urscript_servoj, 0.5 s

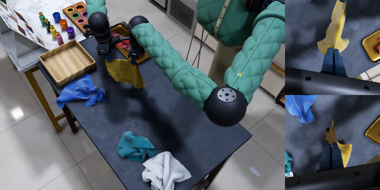R joints 78 43 -83 114 -92 89 110, 676 -108 195, -10 9 -99, -63 -77 0, 2. L joints 90 30 -98 124 78 -79 56, 592 -38 196, 11 -9 -99, -63 -77 0, 2. Torso joints 729. Base. Camera 992 712 1104, -30 -50 -81, -86 51 0
servoj([1.3646, 0.7467, -1.4560, 1.9870, -1.6014, 1.5583, 1.9150]) # right
rq_move(250) # right
servoj([1.5706, 0.5174, -1.7184, 2.1608, 1.3600, -1.3713, 0.9805]) # left
rq_move(251) # left
set_torso([0.729])
set_base([0.000, 0.000, 0.0000])

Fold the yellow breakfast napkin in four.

servoj([1.3673, 0.7599, -1.4520, 1.9921, -1.5945, 1.5632, 1.9255]) # right
rq_move(246) # right
servoj([1.5868, 0.5070, -1.7270, 2.1556, 1.3715, -1.3602, 0.9676]) # left
rq_move(248) # left
set_torso([0.725])
